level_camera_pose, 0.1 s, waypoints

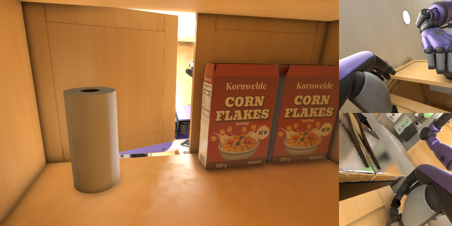R -6 251 758, 49 2 -87, 71 57 42, 4, tips 29 62 195, 31 105 196, 11 79 110, -17 75 98, -39 74 89. L 160 123 878, -24 2 -97, 70 69 -16, 163, tips 25 10 218, 37 -180 219, 7 -178 219, -22 -182 213, -48 -176 182. Camera 310, 1 27 96, 100 -2 0
R498563440549502413571557542004t500500500i500500500m500500500r500500500l500500500 L540531470476502403570569484163t500500500i500500500m500500500r500500500l500500500

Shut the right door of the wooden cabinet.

R506563421533500406577557527000t502517493i503482492m500499501l501499500 L540531469477503403571569485163i500500501m500501500r500501500l500501500
